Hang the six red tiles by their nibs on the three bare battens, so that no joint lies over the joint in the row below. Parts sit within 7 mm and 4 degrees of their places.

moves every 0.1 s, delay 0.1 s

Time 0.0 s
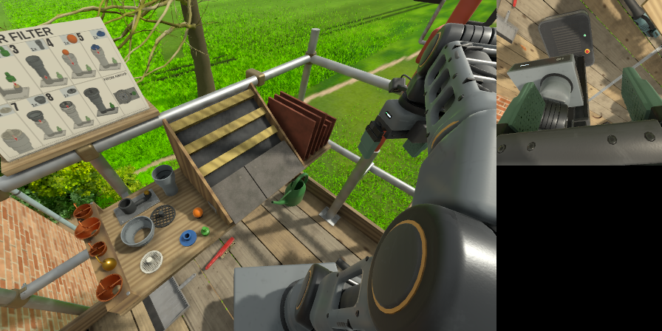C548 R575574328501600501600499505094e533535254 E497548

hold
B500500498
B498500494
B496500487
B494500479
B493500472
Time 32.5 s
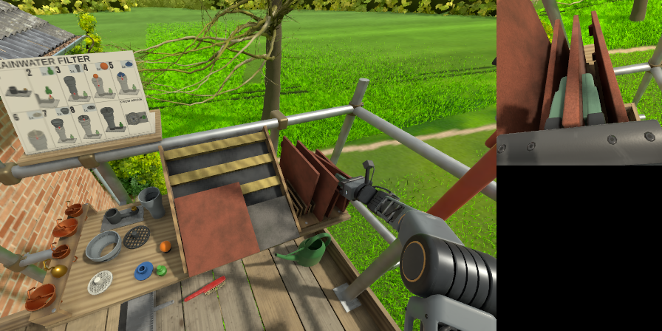C542 R587636392466530589594501535011e575580279 E552542

R494455518498500499500
R499446505501501500500
R501440497
R503441492
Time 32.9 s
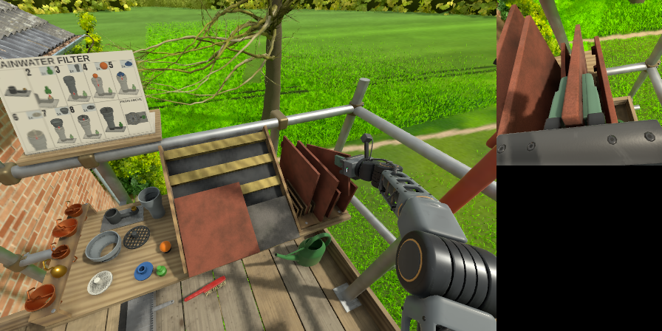C542 R585618397468539586594500534011e572577278 E551542

R505443489
R505443488
R504442487504500501500
R501446487505499499500
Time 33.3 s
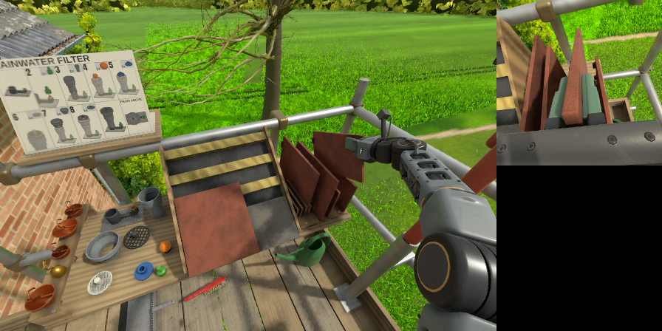C542 R587595393468539587594500534011e571567272 E552542

R497452487506498497500
R491461486507497495500
R486469484509497492500
R479478482510495489500
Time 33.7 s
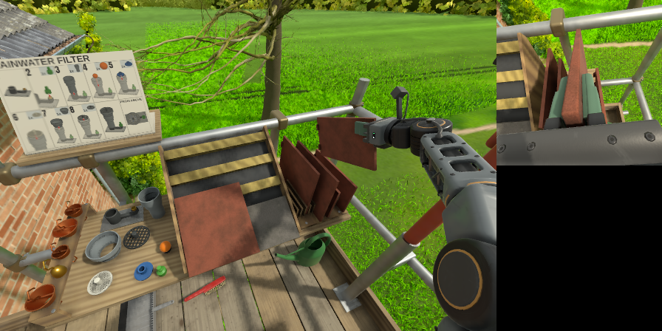C542 R585578387468536588593492537011e569560265 E552542

R475485481511494488500
R474489481512494487500
R474490481512494486500
R474490480512493485500
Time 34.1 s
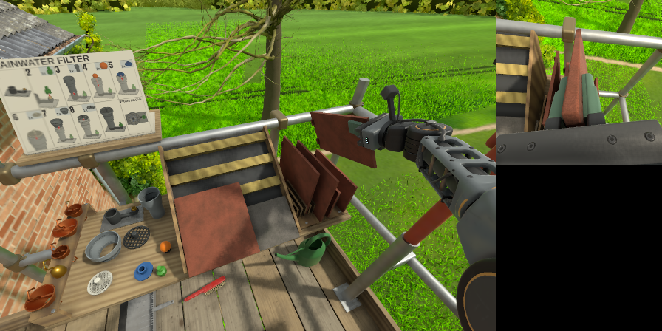C542 R575573379468529590586469541011e563550256 E552542

R475491480512493485500
R475492480512494485500
R475493481512494484500
R475496480513494485500
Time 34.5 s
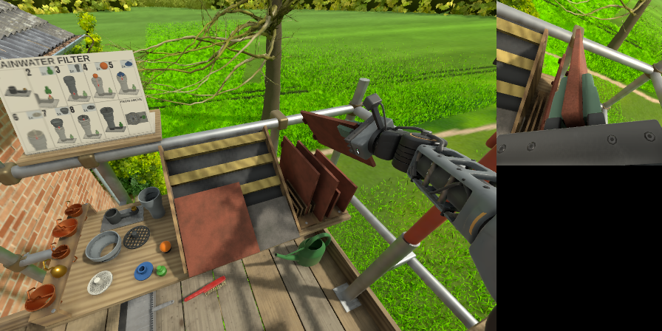C542 R564570371466524591572445542011e557544247 E552542

R475502479513495485500
R474511478513496486500
R472518477514496486500
R471527476515497488500
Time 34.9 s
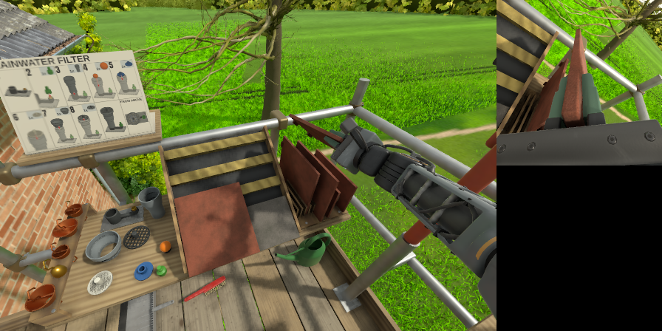C542 R553574363464516592556425535011e553541238 E552542

R471533476516498488500
R472537476516499489500
R474537478515499490500
R475539479515499490500
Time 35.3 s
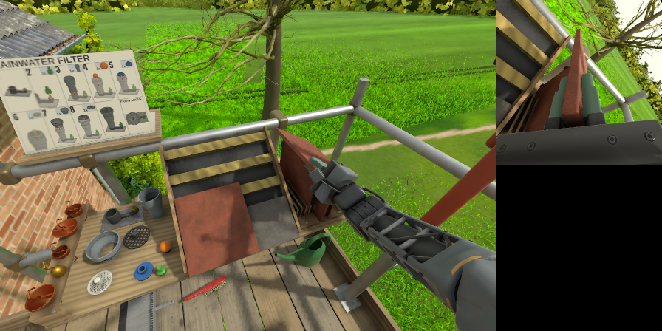C542 R541589352464503593543412519011e550540236 E552542

R475539479516500490500
R475539480516500490500
R475540480516499490500
R475541481516499491500
